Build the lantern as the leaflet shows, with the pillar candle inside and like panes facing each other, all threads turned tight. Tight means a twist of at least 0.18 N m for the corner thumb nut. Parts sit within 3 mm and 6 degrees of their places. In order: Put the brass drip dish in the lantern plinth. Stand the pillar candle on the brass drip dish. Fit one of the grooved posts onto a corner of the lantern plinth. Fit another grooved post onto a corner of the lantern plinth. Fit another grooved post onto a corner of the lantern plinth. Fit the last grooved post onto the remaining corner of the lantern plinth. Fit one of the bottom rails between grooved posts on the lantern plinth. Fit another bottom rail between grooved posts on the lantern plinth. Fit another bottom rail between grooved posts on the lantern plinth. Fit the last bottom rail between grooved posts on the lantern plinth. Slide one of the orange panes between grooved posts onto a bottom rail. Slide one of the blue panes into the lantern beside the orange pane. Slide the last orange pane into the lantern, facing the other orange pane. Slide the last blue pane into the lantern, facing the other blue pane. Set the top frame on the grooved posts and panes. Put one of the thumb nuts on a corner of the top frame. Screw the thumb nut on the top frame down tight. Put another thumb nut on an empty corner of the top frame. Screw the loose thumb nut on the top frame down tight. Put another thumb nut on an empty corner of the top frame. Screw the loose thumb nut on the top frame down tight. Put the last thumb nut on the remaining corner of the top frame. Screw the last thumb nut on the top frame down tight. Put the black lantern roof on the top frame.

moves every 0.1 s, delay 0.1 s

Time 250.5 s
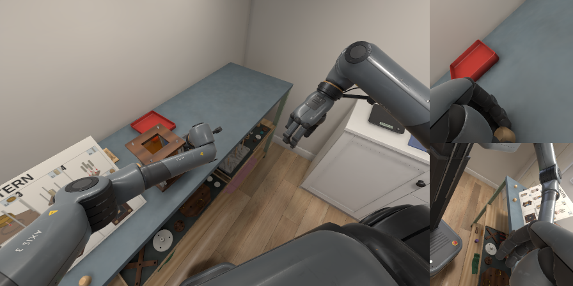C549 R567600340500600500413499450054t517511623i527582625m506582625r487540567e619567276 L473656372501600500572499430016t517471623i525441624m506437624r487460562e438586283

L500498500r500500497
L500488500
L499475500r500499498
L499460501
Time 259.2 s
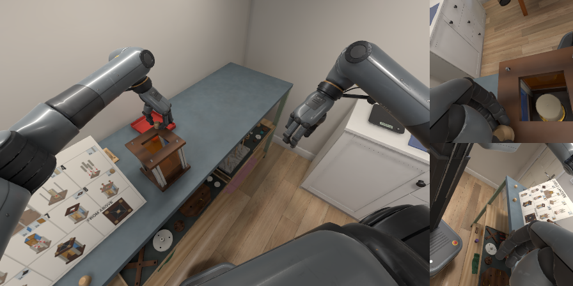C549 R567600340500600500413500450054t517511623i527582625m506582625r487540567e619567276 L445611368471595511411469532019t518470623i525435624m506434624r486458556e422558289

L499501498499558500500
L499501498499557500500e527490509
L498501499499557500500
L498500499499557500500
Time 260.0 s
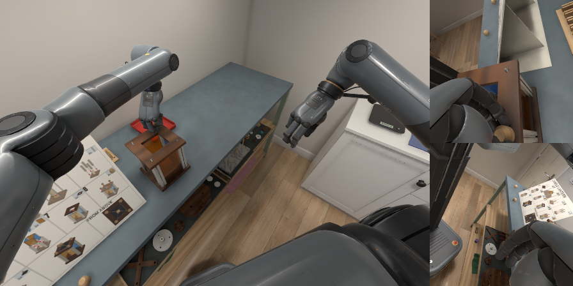C549 R567599340500600500413500450054t517511623i527582625m506582625r487540567e619567276 L445610369505595530516469594019t518470623i525436624m506435624r486458556e433552292

hold
hold
L502500499500499500500t499494499i500501500m500503499
Lt500498500m500501500
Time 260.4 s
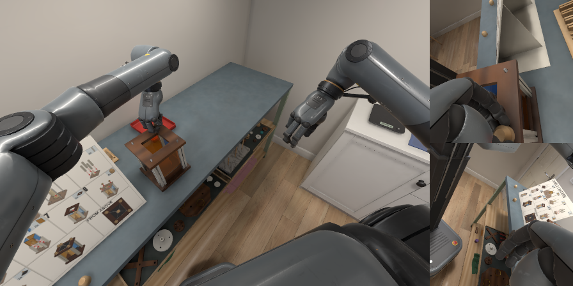C549 R567599340500600500413500450054t517511623i527582625m506582625r487540567e619567276 L445610369505595531516469594019t518470623i525436624m506434624r486458556e432552292

L502501499500496500500t500501500i500499500m500499500
L502500499500491500500t500501500i500499500
L503500499500473500500t500502500i500498500m500498500
L503500500500455500500t500502500i500497500m500497500
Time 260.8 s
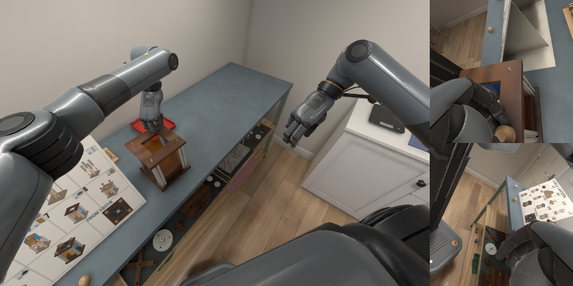C549 R567599340500600500413500450054t517511623i527582625m506582625r487540567e619567276 L445610369499595531496469595022t518473623i525434624m506433624r486458556e433552292

L502499500500448500500e498500500
L501499500500447500500i500498500
L501500500500446500500i500501500e478501496
L501500501500446500500t499502500i500499500m500499500r500501504
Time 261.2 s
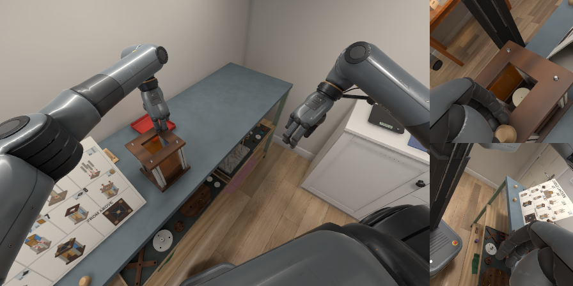C549 R567600340499600500413499450054t517511623i527582625m506582625r487540567e619567276 L446611368476595520429469563026t518474623i525432624m506431624r486458556e429553291

L501499502500447500500r500501505
L501499502501447500500r500502506e466503487
L500499502501446500500t500502500i500498501r500501505
L499500502501446500500r500501505
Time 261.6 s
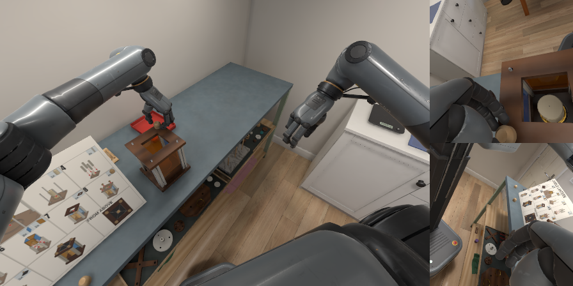C549 R567600340499600500413499450054t517511623i527582625m506582625r487540567e619567276 L446611369469595496406468491029t517476623i526431624m506430624r487460563e416554287

L499500502501447500500e475499488
L499500502501447500500
L499500502501446500500r500500501
L499500502501446500500e487494492
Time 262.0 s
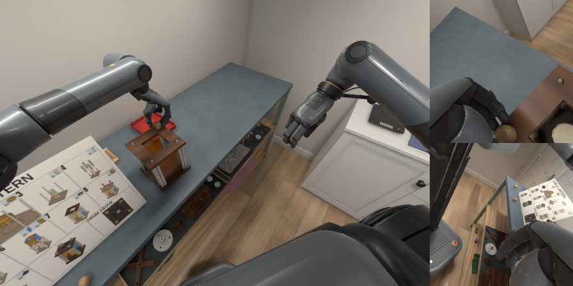C549 R567600340499600500413499450054t517511623i527582625m506582625r487540567e619567276 L446611369481595475443468424031t517477623i526430625m506430624r487460566e407554282

L499500501501446500500
L498499501501446500500
L497500500500446500500
L498500500500447500500e506498504
